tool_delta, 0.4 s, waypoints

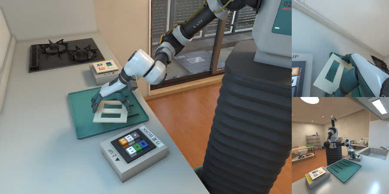R -129 516 651, -2 100 1, -100 -2 2, 96, tips 15 -18 120, 21 112 121, 4 112 123, -12 112 119, -28 103 103. Base. Camera 616, 0 57 82, 100 0 0

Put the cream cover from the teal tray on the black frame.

R556460500500504466500t496510502i499489503m500491502r501493502l500500500
